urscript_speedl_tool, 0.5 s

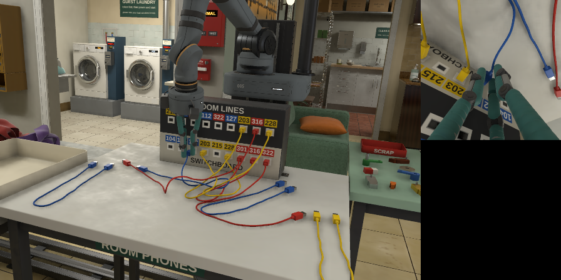R -56 330 1079, 3 98 20, -49 19 -85, 19. Base. Camera 396, 1 26 97, 100 -5 0

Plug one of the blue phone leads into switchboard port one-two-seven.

speedl(in_tool([-0.006, -0.017, 0.004, 0.00, 0.00, 0.00]), a=5)
rq_move(235)
set_base([0.000, 0.000, 0.000])
